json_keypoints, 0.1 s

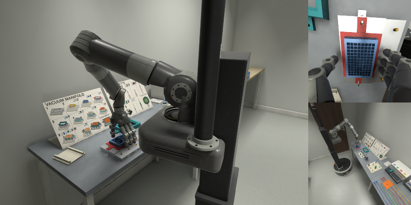R 497 -199 855, -1 1 -100, -98 20 1, 125, tips 0 -76 176, 30 75 178, 0 73 178, -30 73 178. Base. Camera -165 668 1467, 42 -84 -34, -89 -45 -1
{"arm": {"points": [498.6, -200.5, 974.5, 568.7, -214.1, 853.7, 426.2, -184.7, 855.4], "thumb": [0.0, -75.5, 175.7], "index": [30.3, 75.4, 177.9], "middle": [0.0, 73.2, 177.7], "ring": [-30.3, 72.6, 178.1]}, "base": [0.0, 0.0, 0.000]}

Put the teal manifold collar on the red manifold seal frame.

{"arm": {"points": [505.0, -214.7, 993.4, 575.0, -229.1, 872.5, 432.1, -198.2, 874.5], "thumb": [0.0, -75.8, 175.8], "index": [30.3, 73.4, 177.9], "middle": [0.0, 73.7, 177.7], "ring": [-30.3, 73.0, 178.0]}, "base": [-0.1, 0.0, 0.000]}
